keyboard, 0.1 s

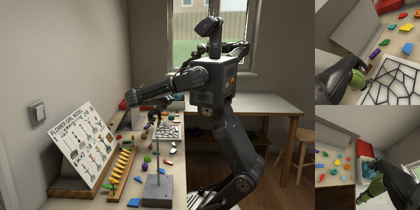R 225 320 1729, 0 100 0, -82 0 58, 96, tips 15 -12 123, 21 106 124, 4 106 125, -13 107 122, -28 104 102. L -28 598 1411, 1 100 0, 82 -1 -57, 15, tips 15 -26 125, 15 -68 125, 6 -43 74, -10 -40 66, -21 -39 60. Base. Camera 1438, -1 31 95, 100 2 0

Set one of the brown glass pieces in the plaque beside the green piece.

L> a16 f2 q7 x1
